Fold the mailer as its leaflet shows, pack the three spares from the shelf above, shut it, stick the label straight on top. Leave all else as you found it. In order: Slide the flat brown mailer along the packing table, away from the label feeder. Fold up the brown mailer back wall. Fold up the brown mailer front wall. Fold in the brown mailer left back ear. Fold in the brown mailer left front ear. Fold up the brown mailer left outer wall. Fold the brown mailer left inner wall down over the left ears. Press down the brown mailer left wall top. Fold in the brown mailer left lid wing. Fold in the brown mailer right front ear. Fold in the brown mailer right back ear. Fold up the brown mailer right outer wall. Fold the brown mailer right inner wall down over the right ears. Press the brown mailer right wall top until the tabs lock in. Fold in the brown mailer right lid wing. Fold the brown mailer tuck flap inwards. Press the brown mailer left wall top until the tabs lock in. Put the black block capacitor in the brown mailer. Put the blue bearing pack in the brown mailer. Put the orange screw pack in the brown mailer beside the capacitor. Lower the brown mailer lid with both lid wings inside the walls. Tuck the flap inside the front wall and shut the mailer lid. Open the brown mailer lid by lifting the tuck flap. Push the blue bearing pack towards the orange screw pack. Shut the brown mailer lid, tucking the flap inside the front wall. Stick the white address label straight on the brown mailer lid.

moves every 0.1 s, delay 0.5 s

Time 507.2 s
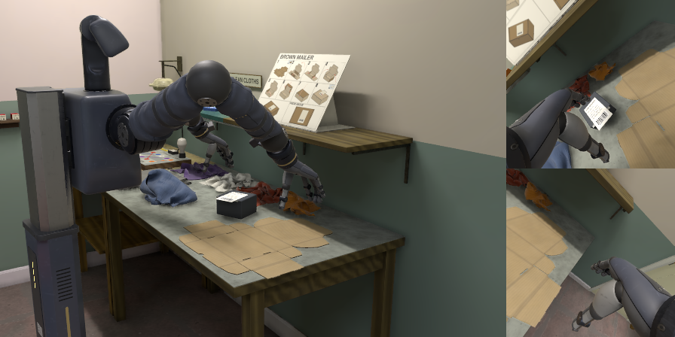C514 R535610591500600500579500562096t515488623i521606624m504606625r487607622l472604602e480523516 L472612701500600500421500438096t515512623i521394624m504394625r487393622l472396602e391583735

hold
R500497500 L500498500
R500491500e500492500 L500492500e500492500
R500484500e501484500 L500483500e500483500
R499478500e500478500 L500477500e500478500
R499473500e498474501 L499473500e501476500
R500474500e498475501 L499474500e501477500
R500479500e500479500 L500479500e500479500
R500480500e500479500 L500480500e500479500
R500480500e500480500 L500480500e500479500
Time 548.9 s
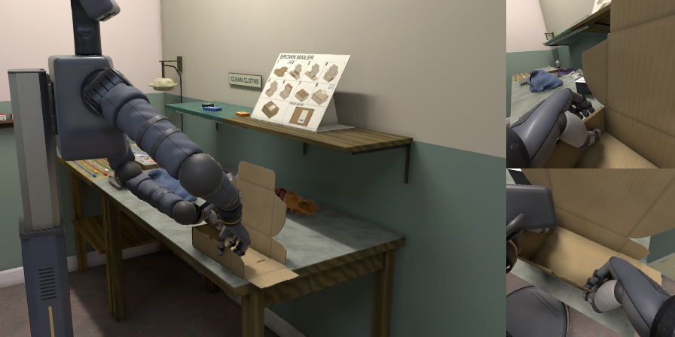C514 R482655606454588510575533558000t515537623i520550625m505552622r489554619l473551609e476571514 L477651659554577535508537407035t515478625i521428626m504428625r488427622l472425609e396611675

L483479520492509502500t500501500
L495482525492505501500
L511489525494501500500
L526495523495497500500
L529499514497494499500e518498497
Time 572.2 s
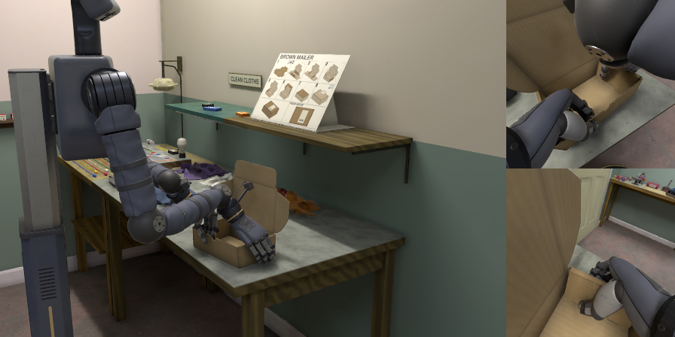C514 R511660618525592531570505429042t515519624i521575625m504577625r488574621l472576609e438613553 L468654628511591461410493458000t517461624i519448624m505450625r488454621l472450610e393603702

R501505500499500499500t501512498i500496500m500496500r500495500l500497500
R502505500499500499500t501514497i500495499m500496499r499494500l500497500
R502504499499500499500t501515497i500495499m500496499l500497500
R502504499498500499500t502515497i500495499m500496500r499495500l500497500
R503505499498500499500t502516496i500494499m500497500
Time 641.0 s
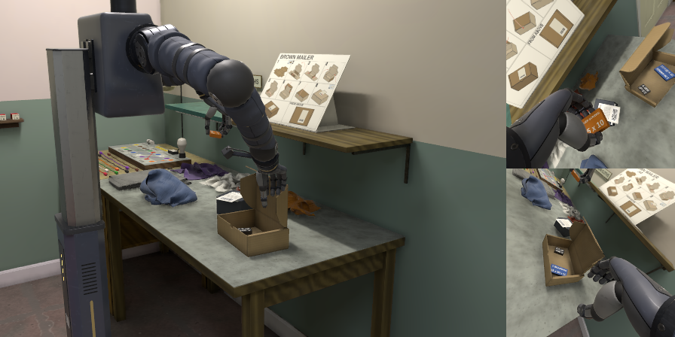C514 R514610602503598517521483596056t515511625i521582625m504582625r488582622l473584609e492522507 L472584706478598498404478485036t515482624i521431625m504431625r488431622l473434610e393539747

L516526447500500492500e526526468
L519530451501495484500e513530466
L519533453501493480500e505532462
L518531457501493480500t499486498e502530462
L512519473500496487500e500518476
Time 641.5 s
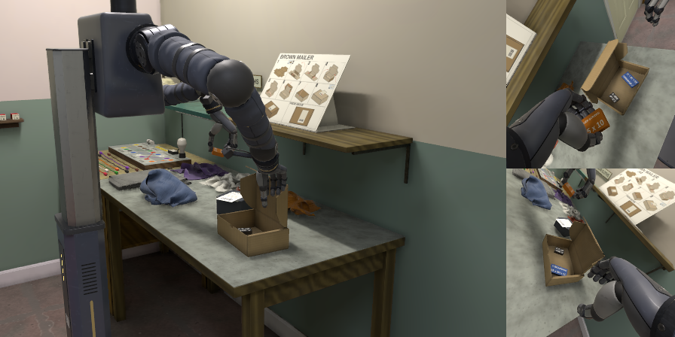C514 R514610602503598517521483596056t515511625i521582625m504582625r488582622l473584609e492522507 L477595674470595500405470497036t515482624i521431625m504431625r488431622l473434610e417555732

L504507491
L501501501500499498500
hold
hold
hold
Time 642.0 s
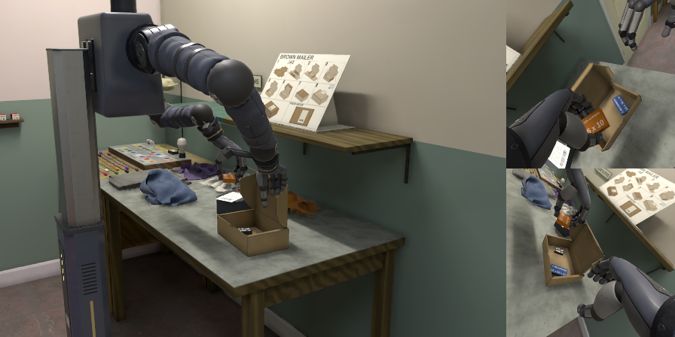C514 R513610602503598517521483596056t515511625i521582625m504582625r488582622l473584609e492522507 L487611648497600500401497489036t515482625i521431625m504431625r488431622l473434610e421569714

hold
L499500501
L498500501
hold
hold
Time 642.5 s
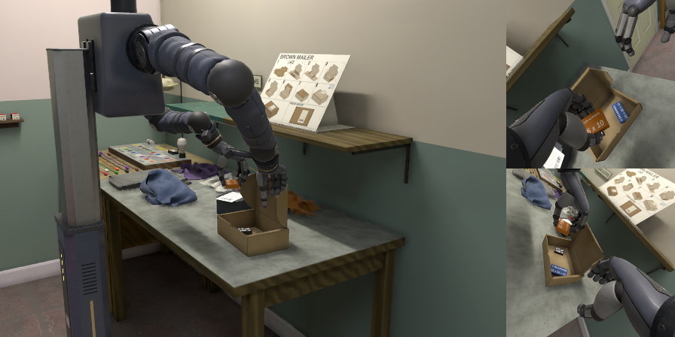C514 R514610602503598517521483596056t515511625i521582625m504582625r488582622l473584609e492522507 L488611648500600500401500488036t515482625i521431625m504431625r488431622l473434610e420570714

hold
L500500500
R500505500e500505500 L500505501e501504500
R500513500e500513500 L500513501e501512500
R500520500e500520500 L500520500e500519500
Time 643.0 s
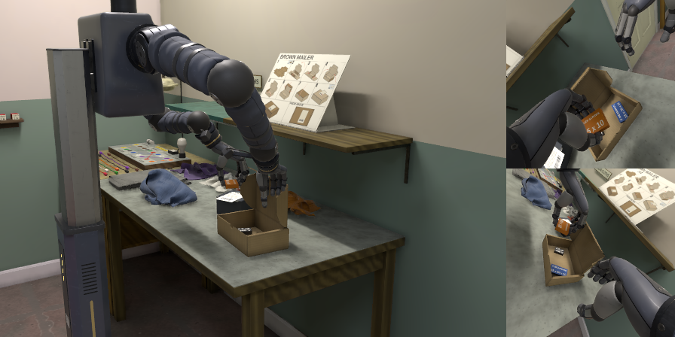C514 R514610602503598517521483596056t515511625i521582625m504582625r488582622l473584609e492522507 L487611648500600500401500488036t515482625i521431625m504431625r488431622l473434610e420570714

R500525500e500524501 L500524500e499522499
R500525500e500524501 L500524500e499522499
R500521500e500521500 L500522500e500521499
R500519500e500519500 L500520500e501520500
R500516500e500517499 L500516500e502519500
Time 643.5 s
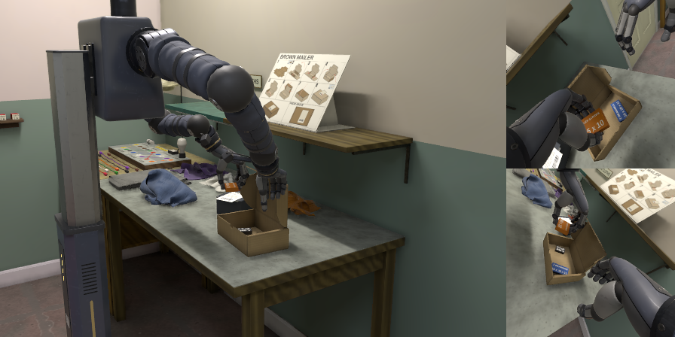C514 R514615602504598517521483596056t515511625i521582625m504582625r488582622l473584609e492527507 L487617648500600500401500488036t515482625i521431625m504431625r488431622l473434610e420574714

R500508500e500510499 L500508501e502513501
Re499504499 L500501500
hold
hold
hold
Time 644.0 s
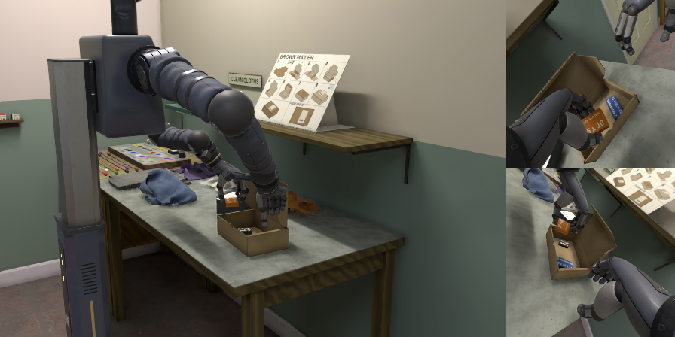C514 R514628602503598517521483596056t515511625i521582625m504582625r488582622l473584609e492539507 L487629648500600500401500488036t515482625i521431625m504431625r488431622l473434610e420586714

L511513505
L523526510500500501500
L528530514
L527529514
L522529512
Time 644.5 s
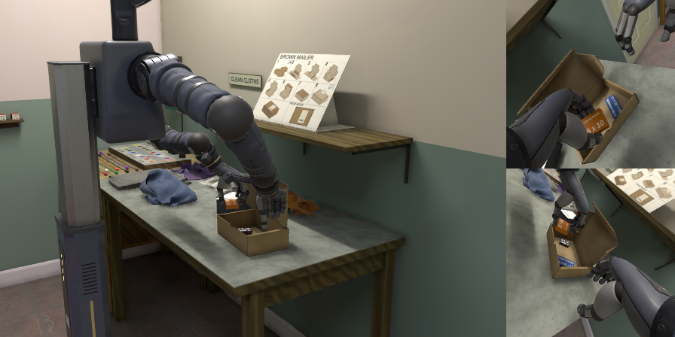C514 R514627602503598517521483596056t515511625i521582625m504582625r488582622l473584609e492539507 L487629648500600500401500488036t515482625i521431625m504431625r488431622l473434610e420587714

L516530509e505501495
L510530506
L506529503
L502525501
L500520501
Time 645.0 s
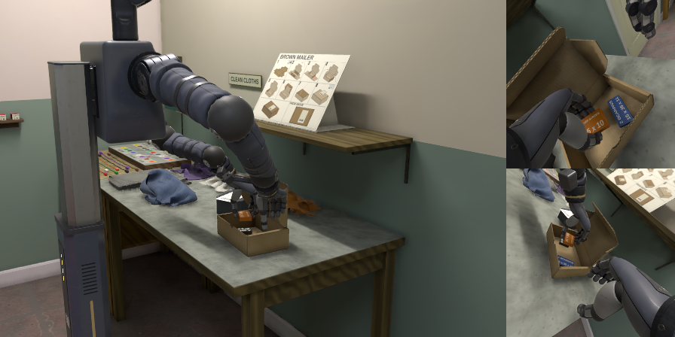C514 R514627602503598517521483596056t515511625i521582625m504582625r488582622l473584609e492539507 L500644654499600500401499488036t515482625i521431625m504431625r488431622l473434610e423587712

L500514500
L499510500
L499505500
hold
hold
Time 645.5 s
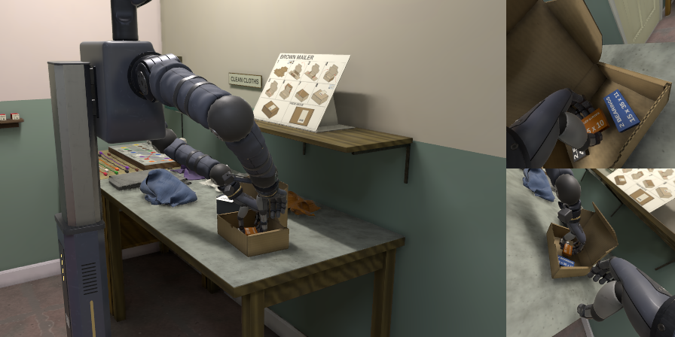C514 R514627602503598517521483596056t515511625i521582625m504582625r488582622l473584609e492539507 L503658656499600500401499488036t515482625i521431625m504431625r488431622l473434610e423590708

hold
Lt500493499i499504500m500502500r500501500
Lt500499500i500501500m500501500r500501500
Lt500502500i500498500m500498500r500498500l500498500
Lt500503500i500497500m500497500r500497500l500497500
Lt500503500i500496500m500495500r500495500l500495500
Lt500506500i500491500m500491500r500490500l500488500
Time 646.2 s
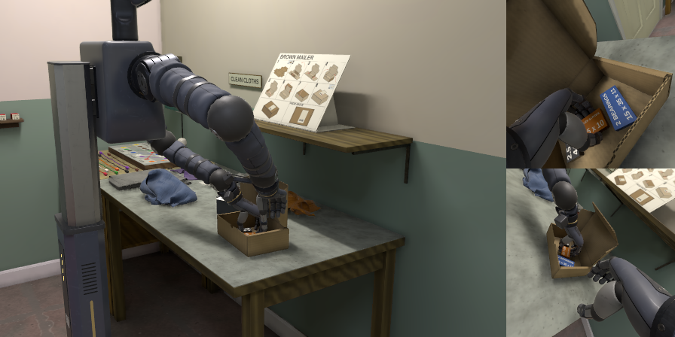C514 R514627602503598517521483596056t515511625i521582625m504582625r488582622l473584609e492539507 L503661656500600500401499488036t515482625i521431625m504431625r488431622l473434610e422590707

Lt500503500r500491500l500485500
Lt500501500l500489500
hold
Lt500498500
hold
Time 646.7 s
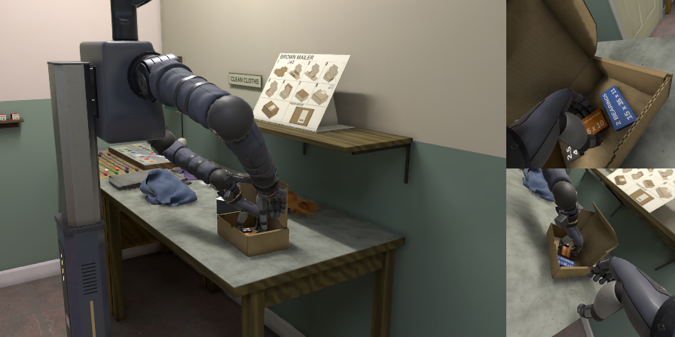C514 R514627602503598517521483596056t515511625i521582625m504582625r488582622l473584609e492540507 L503661656500600500401499488044t515486625i521427626m504427626r487427622l473430610e422590707

hold
L500492500
L500479500e503493508
L498467499e503491512
L494462497e502492512
L487461493e499494510
L478463487e496497507
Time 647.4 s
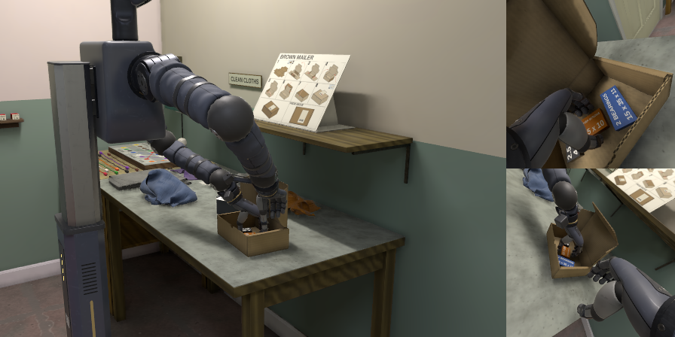C514 R514627602503598517521483596056t515511625i521582625m504582625r488582622l473584609e492540507 L503661656499600500401499488051t515487625i521420626m504420625r487419622l472418610e422590707

L471465484e494500505
L466467482e494503502
R500494503501499499500m500501500r500501500l499501500 L470471492500503498500t500502500i500498500m500497500r500498500l500497500e490499508
R501483508504497499500 L480478511500507495500e482490523
R502476512507495499500 L488482526499509492500i500498500e475483534
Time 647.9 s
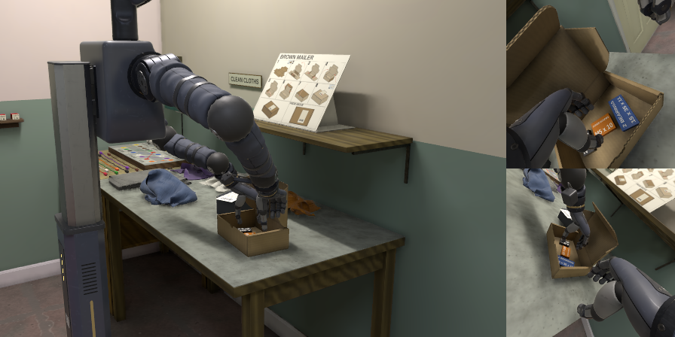C514 R514627602503598517521483596056t515511625i521582625m504582625r488582622l473584609e492539507 L499642653500600500401500488051t515487625i521420626m504420625r487419622l472418610e422587713

R502475514507494499500 L491484530498510491500e471479537
R501476513506494499500 L491484529499510491500
R501475512507495499500 L491483529499510491500
R502471513508494499500 L490481533499511490500
R502470515508493499500 L488479537498512489500
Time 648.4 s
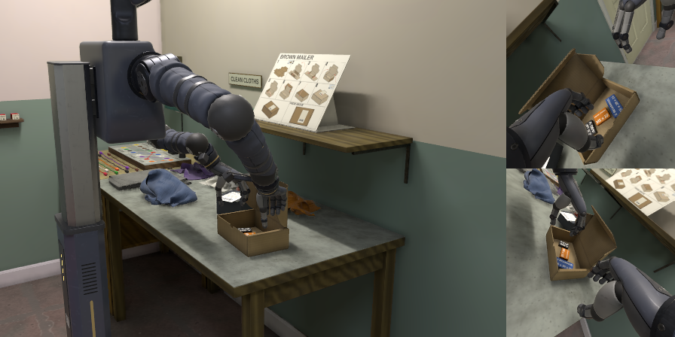C514 R514623604504598521517478596056t515511625i521582625m504582625r488583622l472585609e493536507 L486627652505600500400505494055t515488625i521419625m504418625r487418622l472415610e414583723

R501482510505496500500 L487478539498513489500
R500494504502499500500 L487478540498514488500
L488477539498514488500
R500500500 L489479535498512489500
L494488520499507493500
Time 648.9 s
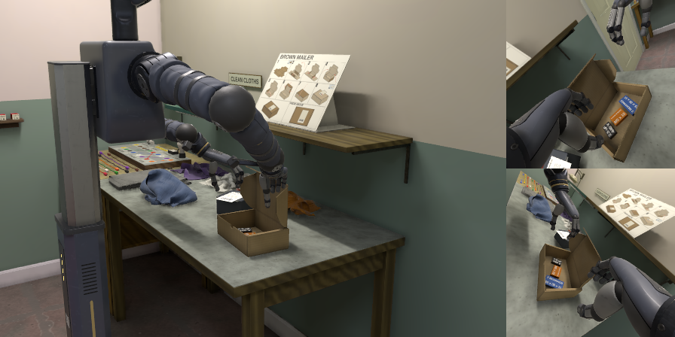C514 R515607612503593536505464593056t515511625i521582625m504582625r488583622l472585609e492534506 L481616671525597494405526516056t515488625i521418625m504417625r487418622l472415610e394568741

L498497506
L501500500
hold
hold
hold
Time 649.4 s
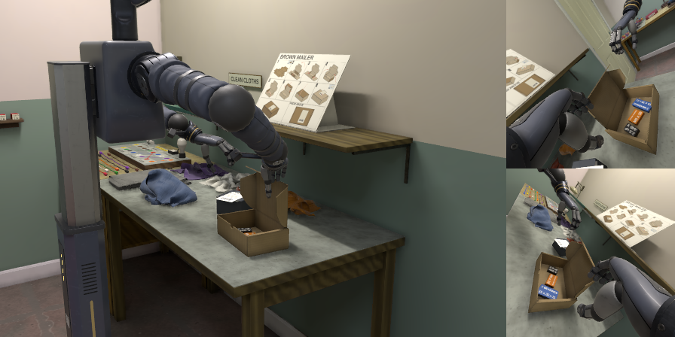C514 R515605614502593538504462593056t515511625i521582625m504582625r488583622l472585609e493534506 L475605689541590484417544534056t515488625i521418625m504417625r487418622l472415610e373547748

hold
hold
R499500499
hold
hold
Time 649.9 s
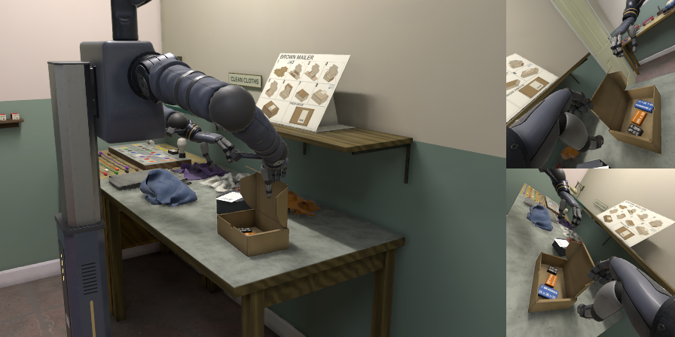C514 R515605614502593538504462593056t515511625i521582625m504582625r488583622l472585609e493534506 L476605689540590484417544534056t515488625i521418625m504417625r487418622l472415610e373547748

R502501502500500501500t500499500i500501500m500501500l500501500 L502501501499500501500t500501500i500499500r500499500
R513505509501501504500t500498500i500503500m500502500r500502500l500502500 L515506506496502502500t500503500i500498500m500498500r500497500l500498500
R526510517502502508500 L529511511493504504500
R533513521503503510500 L537513514491504505500
R534514521503504510500e513532522 L538512515491504505500
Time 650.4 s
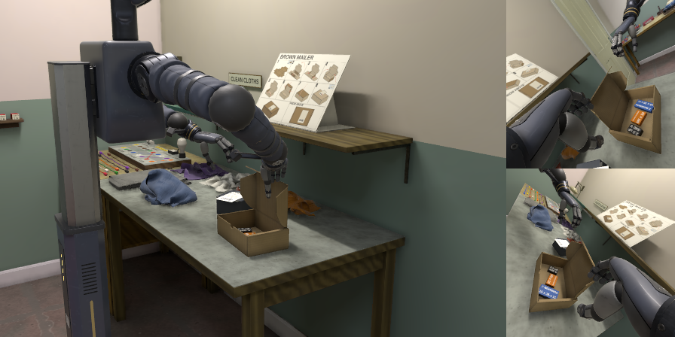C514 R515605613502593537504462593056t515511625i521582625m504582625r488583622l472585609e492534506 L476605689540590484417544534056t515488625i521418625m504417625r487418622l472415610e373547748

R531513520503504510500e513529524 L536512515491504504500
R528512521503503509500e512528526 L534512513492504504500l500500499
R517514524502503506500e510525526 L529514503494503503500
R506517526501502503500e508521523 L525516491497501502500e530512491
R494516525501500501500e505516518 L517516481499501500500e518522491
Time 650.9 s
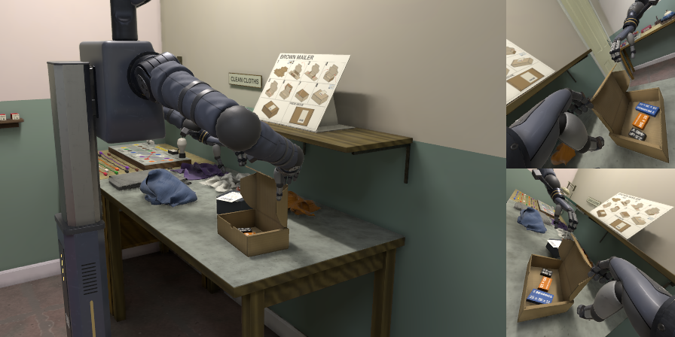C514 R527610622491591541513460591060t515510625i521584625m504584625r488585622l472587609e497549514 L490611694533590470416542534060t515491625i521416625m504416625r487415622l472413610e392542752

R485512522501499498500t500497500i500502500m500502500r500502500l501501500e502512512 L509512476501501499500t500502500i500497500m500498500r500498500l501501501e509524492
R478506517502498496500e499508505 L502507474502502497500e501523494
R475504511503497495500t500498500m500502500l500502500e496506500 L496504473502503495500l501501501e495522495
R476504506504495493500 L492504476503505493500l500498500e489523495
R476506503505494492500 L489506478504506491500e485525494
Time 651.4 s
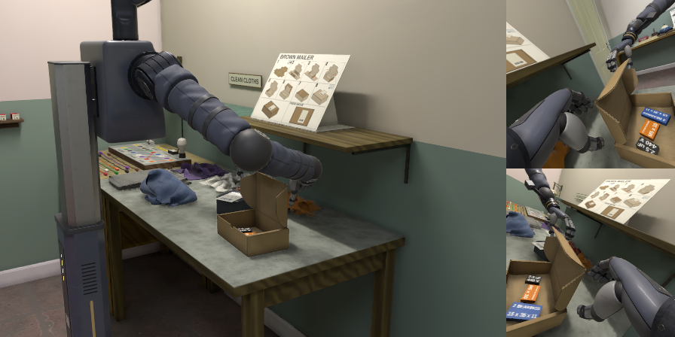C514 R534618635483588545520459589060t515510625i521585625m504584625r488585622l472587609e502561527 L505618692527588460416541534060t515491625i521416625m504415625r487415622l472413609e413542748

R476509500507492491500 L486509482504507488500r500502500l500501499
R477511496508491490500t500499500i500502500m500502500r500502500l500501499 L483511485504508487500t501498500i500501500m500501500r500504500l500504500
R479514493509491489500i500502500 L482514488504508487500t500499500i500501500r500501500l500501500
R482516491510492490500t501499500i500502500m500502500r500502500 L482515489503508486500t500501500i500499500m500499500r500498500
R484518490510493491500 L483518492502508486500r500496500
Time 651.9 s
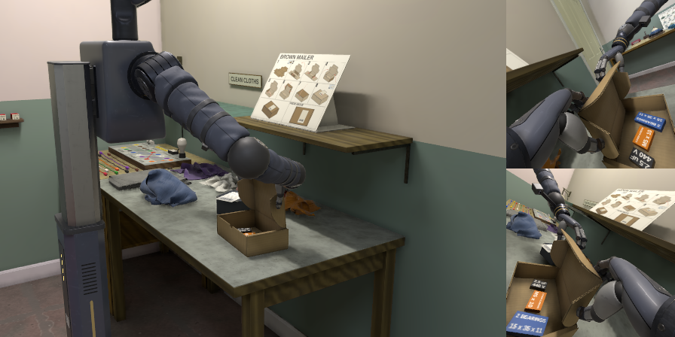C514 R521622641490586550507450587065t515506625i521587625m504586625r488587622l472589609e499566527 L502622678534586462425549544066t514494625i521413625m504414625r487413622l473411609e410554745

R487518491509493493500 L485518494501507488500
R492512495506496496500l499504499 L491512496500504493500t500499500r500499500
Li500501500
Ri500499500
Rt500502500i500498500 Li501502500
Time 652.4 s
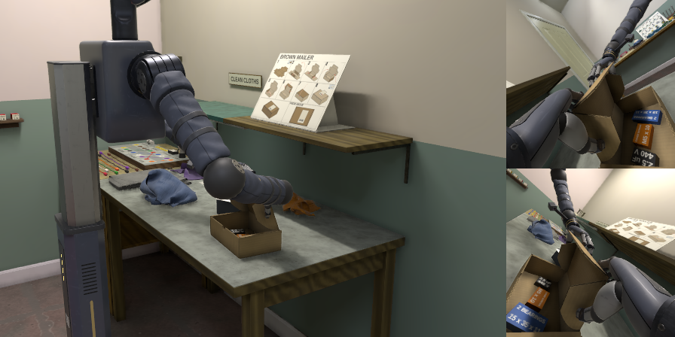C514 R512628637496578562486438577070t515504624i521590625m504588625r488589622l473587610e484578525 L494628673548579462444562556068t514496625i521411625m504413625r487413622l473413609e400566741

R500501500t500499500i500501500m500502500r500502500l500502499 L500501499t500501500i501500500m500498500r500498500l500498500
R496503499499501501500 L497503497500500502500
R493506497498502502500 L494506496500499503500i501499500l500498499
R491507496498502501500 L493508496l500498499
R491508496 L492509496500501500500t500500501
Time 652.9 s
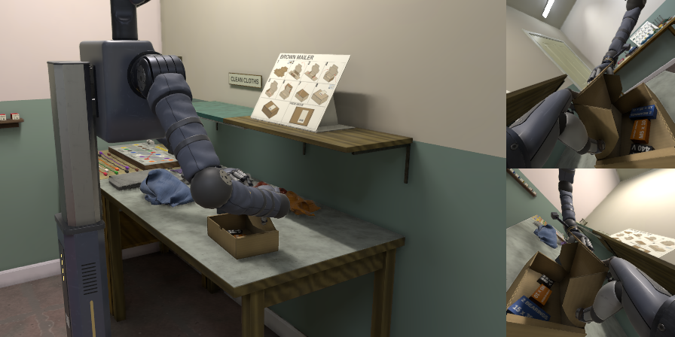C514 R510631636497575566481435574070t515504624i521590625m504588625r488589622l472591609e480582526 L492631672552576460450565558069t514496624i521411625m504413625r487412622l473413609e398569739

R492510496502499498500 L492510496500503497500i500501501l501500500
R494511496505497497500 L494510497500503495500l501501501
R497507498504497498500i501498501 L497506498500502496500t502501500r500501500l500500501
L499502499500501498500t502496500i499505500m501501500r500506500l499504500
Rt500501500 L500501500t502491500i499507500m501503500
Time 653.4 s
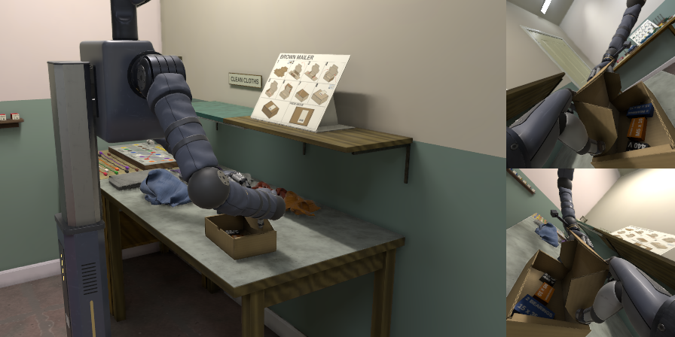C514 R507634635497577564484436575074t515502624i521592625m504590625r488591622l473589609e478582524 L489634670550577460448563557072t514498624i522409625m504411625r487410622l472410608e396571738

Rt500501500 Lt501487500i500508500m500504500
Ri500497500 Lt500489500
Rt500501500 Lt499493500i501506500m500503500r500503500l500502500
Ri500497500 Lt499498500m500503500r500504500l500504500
Ri500497500 Lt498500500r500504500l500504500
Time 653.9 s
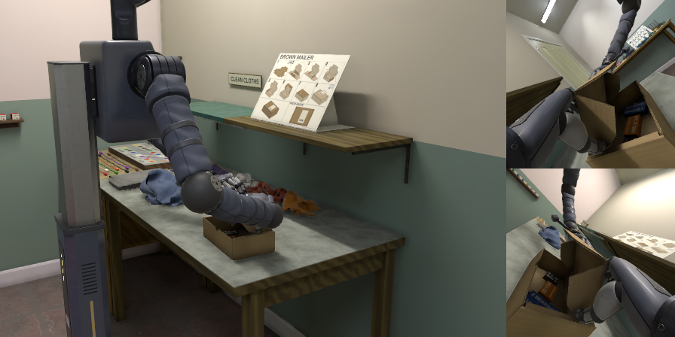C514 R505636634497574568480433572074t515502624i521592626m504590625r488591622l473589609e474584526 L487637669553574458454566559070t515497625i521411626m504412625r487415622l472414609e395573737

R500501500499500499500 L500500500501500501500t498502500i501504500m500501500
R499501501496500497500e508494496 L501501499505500502500i501503500
R498502503493500496500 L502502498508500504500t499502499m500499500
R498502504491500495500 L502502496509500505500i500502500
R499502503492500496500 L501502496507500504500
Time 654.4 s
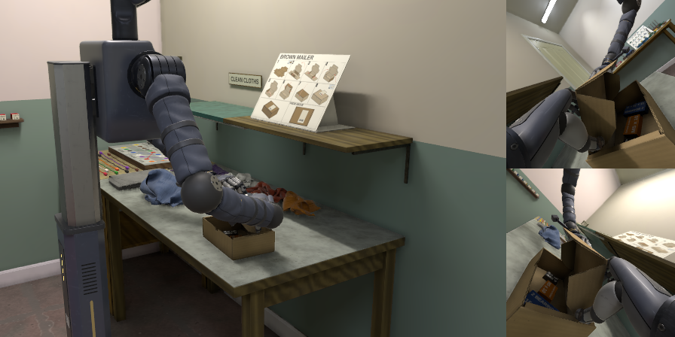C514 R505637634497574567480434572073t515503624i521591626m504590625r488591622l473589609e474584526 L487637669553574458453566559061t515492625i521413626m504417625r487420622l472418609e395573737

L501502498504501502500t501499500
Rt499500500
Ri501499500
hold
R499501500499500499500t499498500i501502500m500503500r500503500l499505498 L498498500500499500500t501499500i500501500m500499500
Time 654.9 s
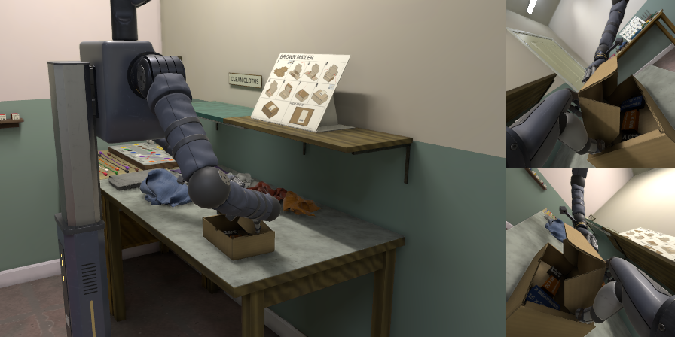C514 R505638635503581558476444579072t516503624i521590625m504590625r488591622l473589609e480580524 L488638669548582468449556566065t514496624i521414625m504416625r487420622l472418609e398570739

R499501500496499497500t499497500 L494491501500498501500t501500500i500498500m500496500r500495500l500496500
R498502500493499496500i501502500 L489484502500497502500t500502500i500495500m500493500r500489500l500490499
R498502500492500496500t499497500i501501500 L484479501500496503500t500503500i500493500m500492500r500487500l500488499
R499501500494500497500 L479477498499494504500
R500500500497500498500 L474474496499493504500
Rt500501500i500499500 L472472493499493504500t500493500i500505500m500505500r500504500l501507502
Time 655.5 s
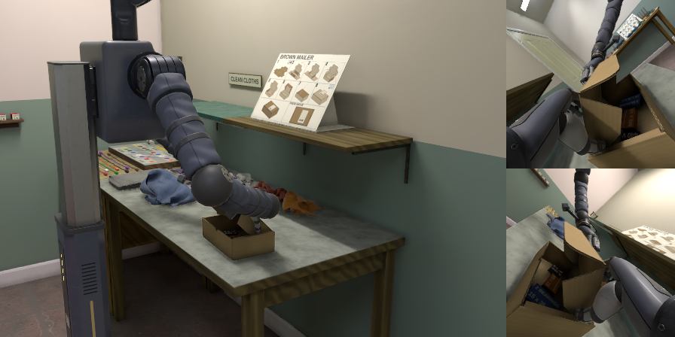C514 R505638635503582557476446580073t515504624i521591625m504591625r488592622l473590609e482579524 L487637669547582469449555566066t515496624i521414625m504416625r487420622l472418609e397569740

Ri499499500 L473473490500492504500t500494500i500505500m500505500r500504500
L479476485500490506500t500494500i501500500m500505500r500504500
R500500500 L490482479501485510500t500498500i501500500m500501500r500505500
L502488475502481513500t500494500i500503500m500501500r500506500l500502500
L509493474503480514500t500489500i500507500m500502500r500503500l499500500
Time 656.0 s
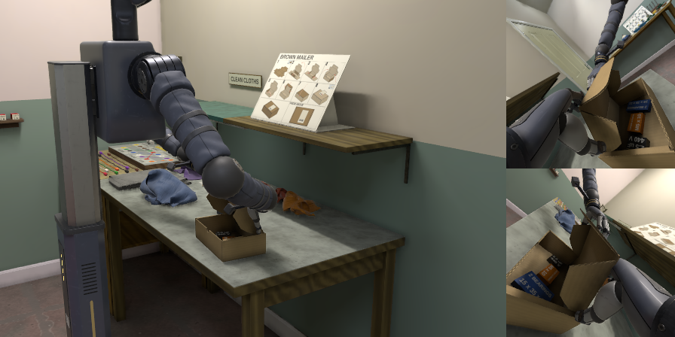C514 R505639634508587548473455585078t514500624i522593625m504593625r488593622l473591609e487575523 L476625668545585473439552560077t515499624i521407625m504408625r487407622l472406607e381565742

L514498474503479514500t500499500i500501500l500499500
L518503474503479514500i500502500m500502500
Rt501502500 L520507475503480513500
Rt503505501 L519511477502483511500e535529452
L516511481501487505500t507496501i500501500r500501500l500501500e524519463
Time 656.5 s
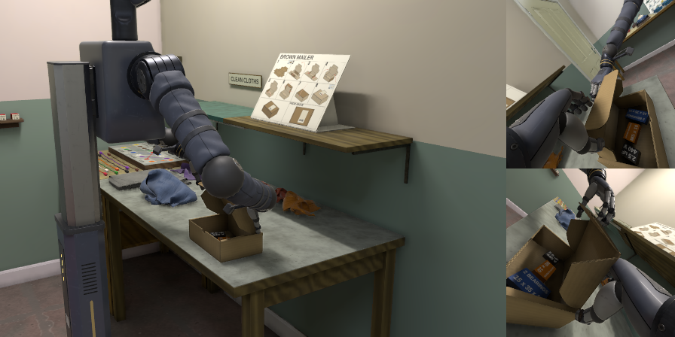C514 R504639634508587548473455585077t515501624i521593625m504593625r488593622l473591608e487575523 L470615659535592485417538542063t515491624i521412625m504413625r487415622l473414609e376580730

Rt503504501 L512512487500493497500t511489502i500503500m500501500r500505500l500505500e505510479
Rt502499501i500505500m500505500r500505500l499507497 L507512491499497494500t514483503i500506500m500503500e494505490
Rt503499501 L506508493499499495500t514478503i500507500
Lm500503499
Rt505502502
